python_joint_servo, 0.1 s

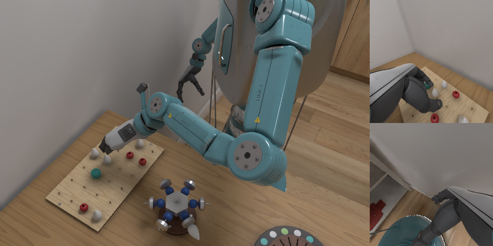R joints -19 26 -16 72 82 -28 3, 195 -227 562, -16 77 -61, 78 -28 -56, 96, tips 15 -12 123, 21 106 124, 4 106 125. L joints 33 58 -61 121 6 -61 117, 469 236 840, 28 -41 -87, -82 -57 0, 24, tips 15 -20 124, 15 -74 125, 6 -44 74. Torso joints 317. Base. Camera 333 858 1598, -7 -67 -74, -99 10 0
right.servo_j([-0.324, 0.461, -0.272, 1.253, 1.432, -0.493, 0.061])
right.gripper.move(0.096)
right.move_thumb(0.015, -0.012, 0.123)
right.move_index(0.021, 0.106, 0.124)
right.move_middle(0.004, 0.106, 0.125)
left.servo_j([0.577, 1.018, -1.064, 2.109, 0.103, -1.073, 2.036])
left.gripper.move(0.024)
left.move_thumb(0.015, -0.020, 0.124)
left.move_index(0.015, -0.074, 0.125)
left.move_middle(0.006, -0.044, 0.074)
torso.move(0.317)
base.move(0.000, 0.000, 0.000)

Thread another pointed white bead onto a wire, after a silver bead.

left.servo_j([0.578, 1.020, -1.063, 2.108, 0.106, -1.072, 2.035])
